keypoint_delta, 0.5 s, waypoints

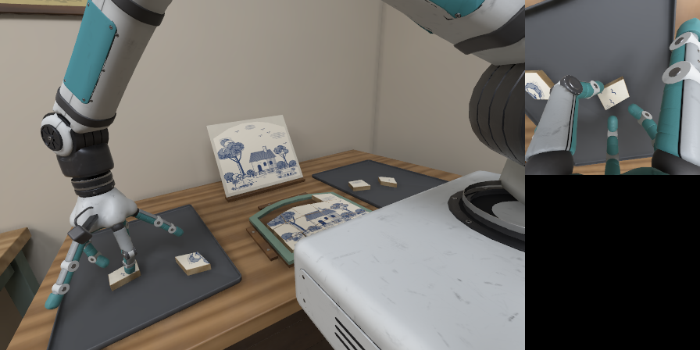R -306 295 395, 0 100 0, -78 0 62, 54, tips 0 -35 147, 112 -36 130, 21 28 147, -21 29 147, -111 -36 131. Base. Camera 341, -3 34 94, 100 9 0

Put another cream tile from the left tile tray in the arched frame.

R497519500497501503504501497t500501500i501500498m499499500r501499500l498500498 B500500500
